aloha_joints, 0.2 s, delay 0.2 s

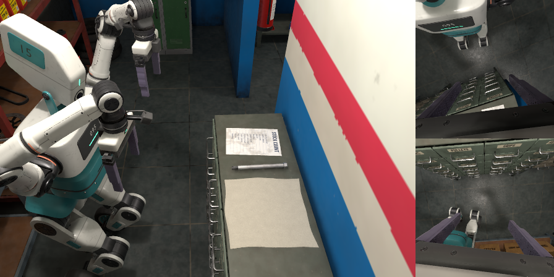R joints 162 31 -129 80 -35 108 -143, 377 -227 189, 0 0 -100, 0 -100 0, 128. L joints 162 13 -124 63 -24 115 -137, 354 118 254, 0 0 -100, 0 100 0, 128. Torso joints 228. Base. Camera 714 -796 914, -12 70 -70, 99 17 0
[2.825, 0.220, -2.161, 1.092, -0.426, 2.010, -2.386, 1.00, 2.821, 0.540, -2.244, 1.404, -0.619, 1.893, -2.489, 1.00, 0.228, 0.000, 0.000, 0.000]

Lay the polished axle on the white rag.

[2.825, 0.220, -2.160, 1.092, -0.425, 2.010, -2.385, 1.00, 2.823, 0.543, -2.244, 1.407, -0.620, 1.893, -2.488, 1.00, 0.228, 0.000, 0.000, -0.097]
